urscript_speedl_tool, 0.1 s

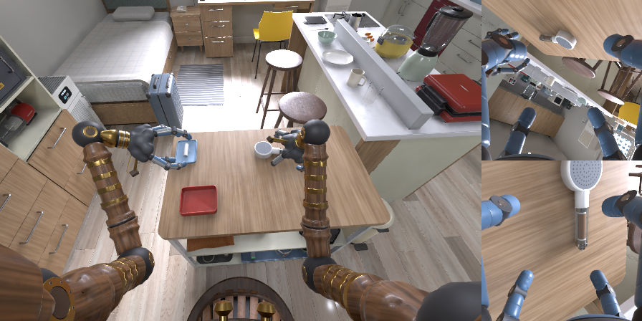R 206 693 566, -6 89 46, 81 -22 54, 136, tips 0 -79 179, 77 0 179, 0 77 179, -77 0 179. L -236 606 518, 77 57 30, -57 82 -8, 130, tips 0 79 179, 70 0 179, 0 -70 179, -70 0 179. Base. Head 2 53. Camera 861, 0 80 60, 100 0 0

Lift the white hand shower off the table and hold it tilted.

speedl(in_tool([0.201, -0.024, 0.168, 0.10, -0.22, -0.08]), a=5) # right
rq_move(90) # right
set_thumb([0.000, 0.030, -0.005]) # right
set_index([-0.088, 0.000, -0.010]) # right
set_middle([0.000, -0.088, -0.010]) # right
set_ring([0.088, 0.000, -0.010]) # right
speedl(in_tool([-0.098, 0.000, 0.049, 0.16, 0.37, 1.62]), a=5) # left
rq_move(110) # left
set_thumb([0.000, -0.030, 0.000]) # left
set_index([-0.037, 0.000, 0.000]) # left
set_middle([0.000, 0.037, 0.000]) # left
set_ring([0.037, 0.000, 0.000]) # left
set_base([0.000, 0.000, 0.00])
set_head([0.00, 0.00])
